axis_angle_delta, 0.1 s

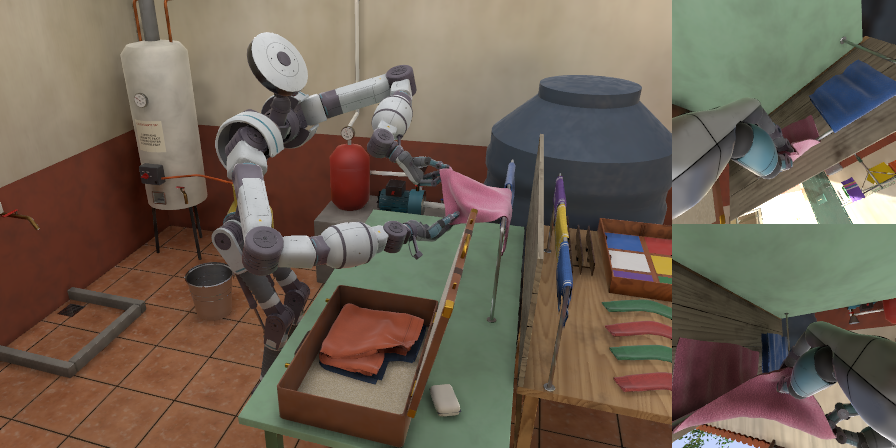R 792 -125 284, 76 46 47, -3 74 -67, 0, tips 19 47 154, 27 69 155, 4 62 155. L 733 -24 413, 98 -11 15, -14 1 99, 0, tips 21 -46 153, 30 -61 154, 5 -59 154. Base. Camera 976 -1889 1114, -30 85 -44, 95 32 -2

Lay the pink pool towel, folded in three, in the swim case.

right position: -0.1 -0.6 0.2; rotation: -0.85 0.03 -0.53 4.7; thumb: 0.6 3.6 -1.5; index: 0.2 -2.3 -1.0; middle: 0.2 -1.2 -0.7
left position: 0.0 0.0 0.0; gripper: 0.0; thumb: 0.4 -3.2 -1.4; index: -0.3 2.1 -1.0; middle: 0.2 0.9 -0.5
base: 0.0 0.0 0.0
